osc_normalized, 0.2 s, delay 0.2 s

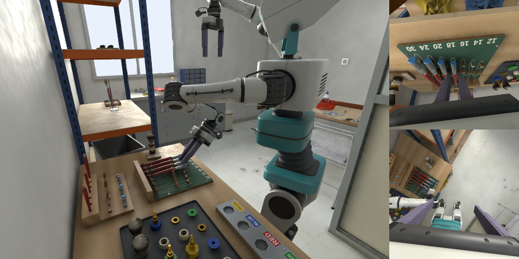R 440 -28 1338, 0 0 -100, 0 -100 0, 128. L 403 273 872, 28 64 -72, -93 37 -4, 20. Base. Camera -148 869 1316, 59 -73 -34, -78 -62 -2

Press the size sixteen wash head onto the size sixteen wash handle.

[0.000, 0.000, 0.000, 0.000, 0.000, 0.000, -1.00, 0.075, 0.178, 0.075, -0.084, -0.109, 0.181, 0.68, 0.000, 0.000, 0.000]
